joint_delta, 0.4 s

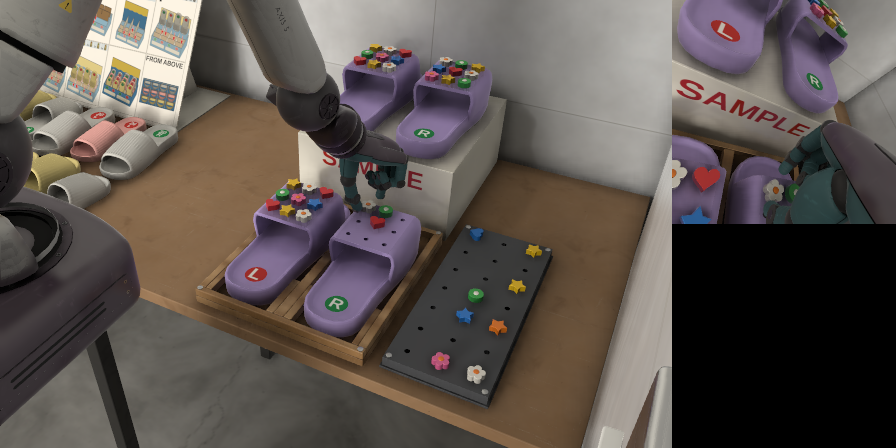R joints 20 44 -3 114 -5 -17 6, 529 -171 90, 3 -2 -100, 93 -36 4, 17, tips 15 24 124, 15 70 126, 7 43 74, -10 41 66, -21 39 59. Torso joints 747. Base. Camera -233 -516 656, 71 37 -59, 46 -89 0

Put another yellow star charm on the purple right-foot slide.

R646485596465381557492500t500500500i500500500m500500500r500500500l500500500 B500500500
